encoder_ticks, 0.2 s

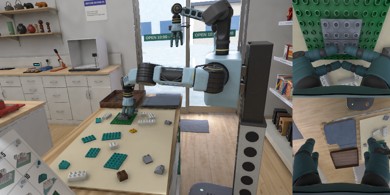R joints 2 140 27 92 -36 107 113, 357 -311 426, 0 0 -100, 0 100 0, 112, tips 19 -66 131, 19 66 131, -19 66 131, -19 -66 131. L joints 97 12 -117 65 -73 70 -30, 561 68 27, 3 0 -100, 19 -98 1, 12, tips 19 14 107, 19 -14 107, -19 -7 105, -19 7 106. Torso joints 650. Base. Camera 0 1060 518, 39 -87 -31, -92 -39 -6
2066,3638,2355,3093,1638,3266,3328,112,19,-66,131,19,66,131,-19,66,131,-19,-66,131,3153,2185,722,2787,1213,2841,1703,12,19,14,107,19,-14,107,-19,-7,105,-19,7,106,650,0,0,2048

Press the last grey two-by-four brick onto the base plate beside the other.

2059,3643,2357,3084,1639,3267,3325,112,19,-66,131,19,66,131,-19,66,131,-19,-66,131,3133,2177,718,2767,1216,2839,1691,0,19,8,105,19,-5,103,-19,-6,104,-19,5,104,648,0,0,2048
